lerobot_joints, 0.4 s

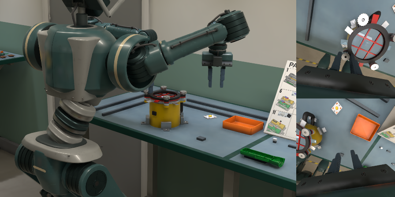R joints 125 47 -125 100 -68 79 8, 468 -254 192, 0 0 -100, 58 -82 0, 32. L joints 95 18 -92 107 94 -89 -83, 373 5 143, 0 1 -100, 12 -99 0, 25. Torso joints 358. Base. Camera -1089 -1207 659, 74 61 -28, 64 -77 1
{"right_j1.pos": 124.8, "right_j2.pos": 47.2, "right_j3.pos": -124.9, "right_j4.pos": 99.9, "right_j5.pos": -68.5, "right_j6.pos": 78.6, "right_j7.pos": 8.1, "right_grip.pos": 29, "left_j1.pos": 94.9, "left_j2.pos": 17.7, "left_j3.pos": -91.8, "left_j4.pos": 107.4, "left_j5.pos": 94.1, "left_j6.pos": -88.7, "left_j7.pos": -83.3, "left_grip.pos": 23, "t1.pos": 358.1, "forward.pos": 0.0, "left.pos": 0.0, "turn_left.pos": 0.0}

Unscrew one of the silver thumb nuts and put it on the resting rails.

{"right_j1.pos": 124.9, "right_j2.pos": 47.2, "right_j3.pos": -124.9, "right_j4.pos": 99.8, "right_j5.pos": -68.4, "right_j6.pos": 78.7, "right_j7.pos": 8.1, "right_grip.pos": 29, "left_j1.pos": 97.0, "left_j2.pos": 17.5, "left_j3.pos": -93.6, "left_j4.pos": 107.3, "left_j5.pos": 95.8, "left_j6.pos": -87.0, "left_j7.pos": -26.9, "left_grip.pos": 20, "t1.pos": 356.9, "forward.pos": 0.1, "left.pos": -0.1, "turn_left.pos": 0.0}
